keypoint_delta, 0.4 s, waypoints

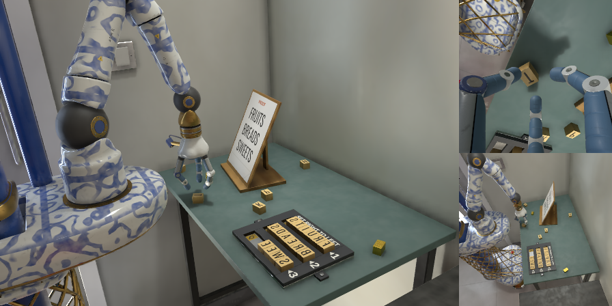R -132 467 970, 0 100 0, 90 0 43, 44, tips 0 -30 147, 26 15 146, -26 16 146. Base. Camera 523, -3 36 93, 100 8 0

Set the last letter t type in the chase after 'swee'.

R499513500497500497504500503t500500500i500500500m500500500 B500500500
